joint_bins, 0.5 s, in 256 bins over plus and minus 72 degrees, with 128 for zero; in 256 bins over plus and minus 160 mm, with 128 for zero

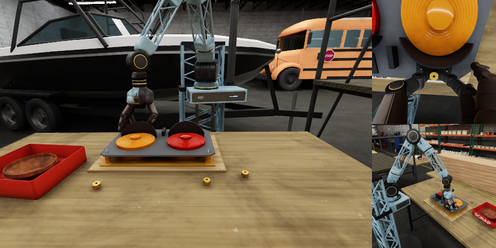R joints 21 28 -29 123 24 33 29, 434 -374 73, 0 -1 -100, -10 -100 1, 18, tips 0 -22 176, 30 95 176, 0 19 178, -30 94 176. Torso joints 528. Base. Camera 1264 -262 341, -95 10 -31, 11 99 -1

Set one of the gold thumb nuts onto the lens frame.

117 132 114 128 141 131 175 5 128 128 128 128 128 128 128 128 128 128 128 128 128 128 128 128
